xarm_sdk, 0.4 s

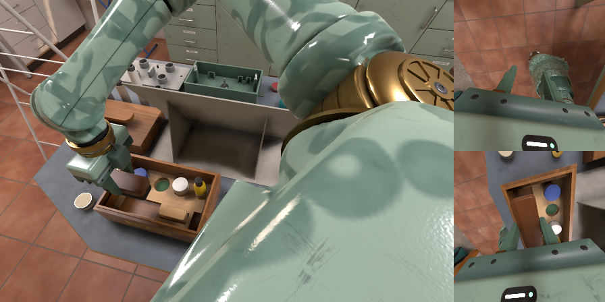R 414 -127 153, -2 5 -100, 31 -95 -6, 41. L 317 296 114, -2 1 -100, 1 -100 -1, 51. Base. Head -57 54. Camera 101 -61 576, 31 -49 -81, -84 -54 0
right.set_servo_cartesian([414.3, -126.5, 153.3, -176.7, 0.3, 17.9])
right.set_gripper_position(319)
left.set_servo_cartesian([316.8, 295.7, 114.4, -179.7, 0.9, 0.9])
left.set_gripper_position(392)
base.move(0.0, 0.0, 0.0)
head.move(-57.3, 54.4)

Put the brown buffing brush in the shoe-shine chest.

right.set_servo_cartesian([413.9, -123.8, 114.1, -176.7, 0.1, 17.9])
right.set_gripper_position(273)
left.set_servo_cartesian([316.7, 295.8, 114.5, -179.7, 0.9, 0.9])
head.move(-57.1, 54.4)
